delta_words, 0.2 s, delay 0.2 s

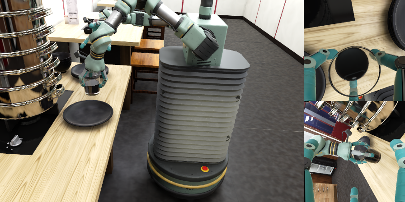R -268 375 1224, -13 29 -95, 5 96 29, 142, tips 0 -82 147, 71 41 147, -71 41 146. L -259 522 1067, -26 93 24, -27 -31 91, 73, tips 0 42 146, 37 -23 147, -40 -26 146. Camera 603, 3 50 87, 100 -5 0

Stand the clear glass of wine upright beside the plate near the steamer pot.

R right 0 tipaway 0t500500499i500500500m499500500 L down 18 away 1 tipaway 0 close 15t500493499i477509493m524510494
